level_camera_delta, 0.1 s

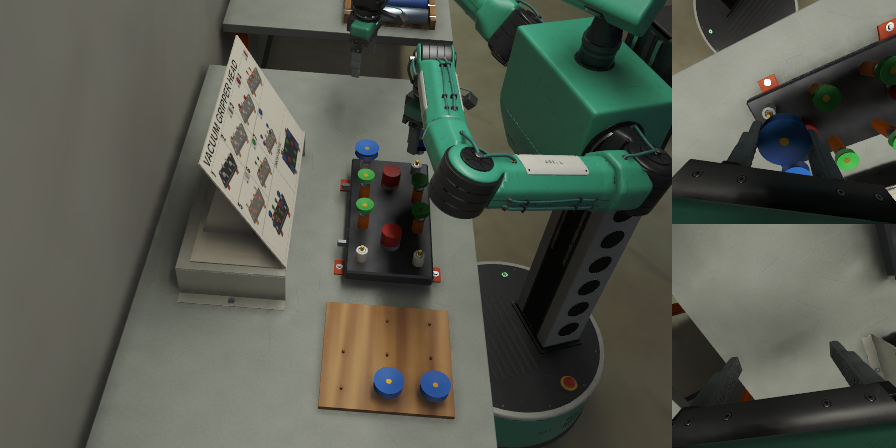R 119 981 1514, 0 100 0, -36 0 -93, 110. L 239 995 1218, 0 100 -2, -60 -2 -80, 54. Base. Camera 1151, 4 72 69, 100 -5 0

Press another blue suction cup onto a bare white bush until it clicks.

R500500500500500500501 L504524525501500500492 B500500500
